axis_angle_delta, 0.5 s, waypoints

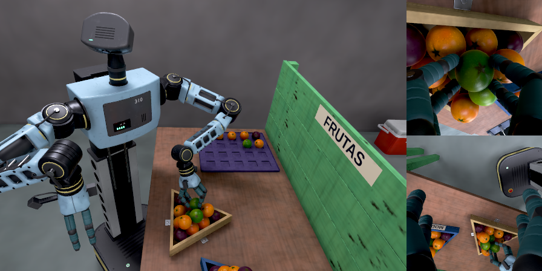R 402 -318 324, 0 0 -100, -96 29 0, 112, tips 19 -66 131, 19 66 131, -19 66 131, -19 -66 131. L 413 97 93, 42 0 -91, 78 50 37, 34, tips 19 25 130, 19 -25 131, -19 -25 131, -19 26 131. Base. Camera 891 -398 928, -56 59 -58, 68 73 8

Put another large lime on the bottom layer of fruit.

right position: 0.0 0.0 0.0; rotation: -1.00 0.03 0.00 0.1
left position: 0.0 0.0 0.0; gripper: 4.2; thumb: 0.0 0.4 0.0; index: 0.0 -0.4 0.0; middle: 0.0 -0.4 0.0; ring: 0.0 0.4 0.0
base: 0.0 0.0 0.0
